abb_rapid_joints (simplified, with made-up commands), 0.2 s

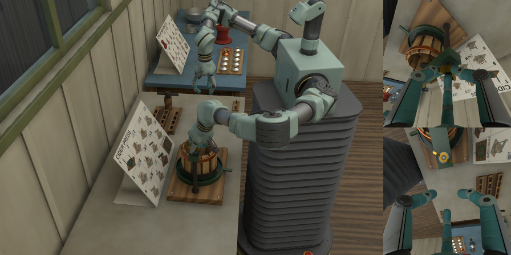R joints 112 41 -103 121 -104 99 -78, 403 -167 1054, -3 1 -100, 58 -82 -2, 48, tips 0 -32 146, 28 16 147, -28 16 147. L joints 111 50 -119 118 -102 58 110, 485 174 1000, 22 -33 -92, 51 84 -19, 11, tips 0 17 146, 11 -8 146, -10 -4 145. Torso joints 390. Base. Camera 563 1289 1926, -5 -80 -60, -100 8 -2
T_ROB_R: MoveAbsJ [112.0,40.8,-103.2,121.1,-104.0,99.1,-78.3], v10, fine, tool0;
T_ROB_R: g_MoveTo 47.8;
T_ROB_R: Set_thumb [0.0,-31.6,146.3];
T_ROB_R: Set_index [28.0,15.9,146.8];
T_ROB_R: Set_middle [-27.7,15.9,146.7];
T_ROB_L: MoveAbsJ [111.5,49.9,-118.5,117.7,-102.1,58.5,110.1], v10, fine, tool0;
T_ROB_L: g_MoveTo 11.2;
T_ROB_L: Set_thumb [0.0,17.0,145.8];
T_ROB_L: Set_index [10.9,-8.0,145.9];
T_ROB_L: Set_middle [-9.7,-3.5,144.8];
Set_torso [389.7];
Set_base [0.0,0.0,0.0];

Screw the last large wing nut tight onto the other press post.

T_ROB_R: MoveAbsJ [112.1,40.8,-103.2,121.0,-104.0,99.2,-78.4], v10, fine, tool0;
T_ROB_R: Set_thumb [0.0,-31.5,146.3];
T_ROB_R: Set_index [28.6,16.4,146.4];
T_ROB_R: Set_middle [-27.6,15.7,146.8];
T_ROB_L: MoveAbsJ [109.2,49.0,-116.8,108.8,-87.1,62.8,71.3], v200, fine, tool0;
T_ROB_L: g_MoveTo 0.0;
T_ROB_L: Set_thumb [1.0,2.5,138.3];
T_ROB_L: Set_index [-1.3,9.1,135.1];
T_ROB_L: Set_middle [-5.5,-1.8,143.8];
Set_base [0.0,-0.1,0.0];
